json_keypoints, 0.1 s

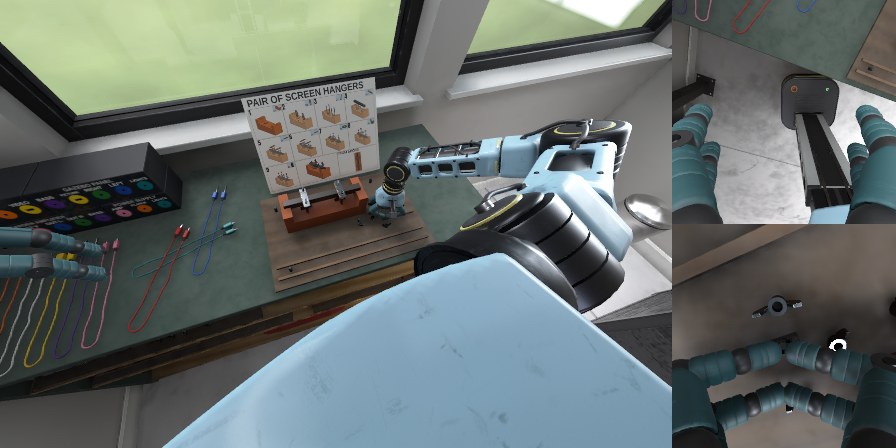R 350 -417 8, 0 0 -100, 63 78 0, 2, tips 19 -9 108, 19 9 108, -19 6 108, -19 -6 108. L 360 199 379, 0 0 -100, 0 -100 0, 112, tips 19 66 131, 19 -66 131, -19 -66 131, -19 66 131. Base. Head -36 58. Camera 107 -40 630, 42 -31 -85, -59 -81 0
{"right": {"points": [350.1, -417.6, 128.3, 343.4, -425.8, 8.3, 356.9, -409.1, 8.4], "thumb": [18.5, -9.2, 108.1], "index": [18.6, 8.5, 108.2], "middle": [-18.6, 5.9, 107.8], "ring": [-18.6, -5.8, 107.8]}, "left": {"points": [360.4, 199.3, 499.4, 360.2, 133.4, 379.4, 360.1, 265.1, 379.3], "thumb": [18.6, 66.1, 131.0], "index": [18.6, -66.1, 131.1], "middle": [-18.6, -66.1, 131.1], "ring": [-18.6, 66.1, 131.0]}, "base": [0.0, 0.0, 0.000], "head": [-0.632, 1.019]}

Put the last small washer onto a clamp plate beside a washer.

{"right": {"points": [349.7, -418.1, 137.6, 343.5, -425.8, 17.6, 356.1, -410.3, 17.6], "thumb": [18.5, -5.4, 105.9], "index": [18.6, 2.6, 104.7], "middle": [-18.6, 1.5, 105.0], "ring": [-18.6, -1.5, 105.0]}, "left": {"points": [361.0, 198.6, 499.3, 360.8, 132.7, 379.4, 360.6, 264.4, 379.3]}}
